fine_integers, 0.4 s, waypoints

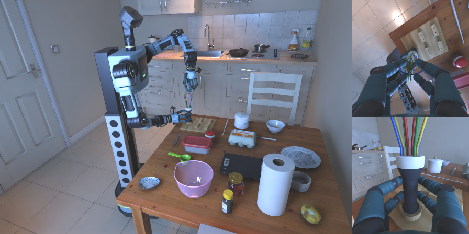R 381 78 70, 92 39 0, 39 -92 0, 21, tips 19 -18 130, 19 19 130, -19 19 130, -19 -19 130. L 398 90 266, -7 7 -100, 70 -70 -10, 14, tips 19 15 131, 19 -15 131, -19 -14 131, -19 14 131. Base. Camera 512 -1350 788, -14 88 -45, 99 12 -7
38150,7812,7002,-20005,-4095,-20049,2091,1875,-1849,12965,1857,1863,12991,-1857,1857,12985,-1857,-1864,13000,39810,8999,26643,-28209,-11687,571,1386,1856,1548,13114,1857,-1458,13111,-1857,-1417,13118,-1857,1414,13122,0,0,0

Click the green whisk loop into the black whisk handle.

38158,7795,6970,-19988,-4082,-20049,600,1875,1122,11292,1857,-2462,9977,-1857,-2365,10078,-1857,2511,9618,39619,9182,27186,-28803,-11933,167,1464,1856,1553,13089,1857,-1505,13092,-1857,-1530,13136,-1857,1525,13138,-8,-3,-1
